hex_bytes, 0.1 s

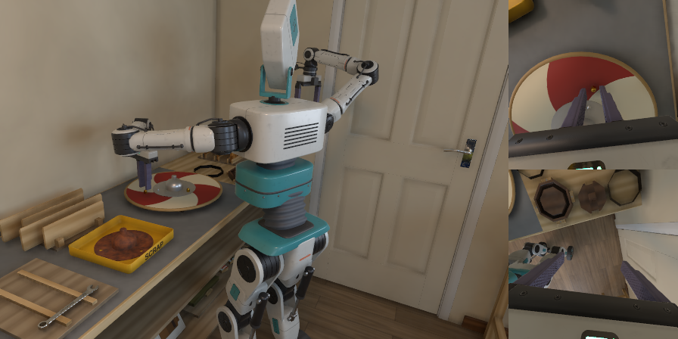R 271 325 1762, 0 100 0, 74 0 67, 128. L -431 620 1417, 0 100 0, -81 0 59, 30. Base. Camera 684, 2 35 94, 100 -5 0

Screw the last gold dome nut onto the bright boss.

80080080080080080000080080084C800800800C3F800800800
